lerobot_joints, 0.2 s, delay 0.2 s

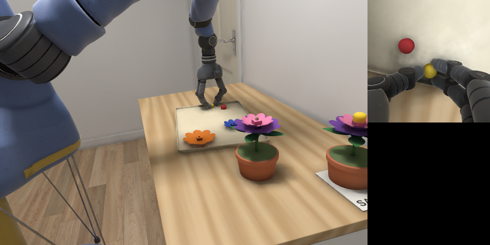R joints -51 140 34 114 -53 16 13, 700 -332 27, -1 0 -100, -78 62 1, 13, tips 0 -19 176, 15 16 177, -15 16 178. Torso joints 558. Camera -221 -896 400, 72 57 -39, 58 -80 -11
{"j1.pos": -50.7, "j2.pos": 140.3, "j3.pos": 33.9, "j4.pos": 114.1, "j5.pos": -53.4, "j6.pos": 16.1, "j7.pos": 13.1, "grip.pos": 8, "thumb_x.pos": 0.0, "thumb_y.pos": -19.3, "thumb_z.pos": 175.8, "index_x.pos": 15.2, "index_y.pos": 15.8, "index_z.pos": 177.4, "middle_x.pos": -15.2, "middle_y.pos": 15.8, "middle_z.pos": 177.7, "t1.pos": 558.0}

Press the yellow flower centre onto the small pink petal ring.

{"j1.pos": -50.1, "j2.pos": 140.3, "j3.pos": 33.9, "j4.pos": 114.1, "j5.pos": -53.6, "j6.pos": 16.6, "j7.pos": 13.1, "grip.pos": 0, "thumb_x.pos": 0.0, "thumb_y.pos": -11.7, "thumb_z.pos": 174.0, "index_x.pos": 15.2, "index_y.pos": 10.7, "index_z.pos": 175.4, "middle_x.pos": -15.2, "middle_y.pos": 8.8, "middle_z.pos": 175.8, "t1.pos": 558.1}
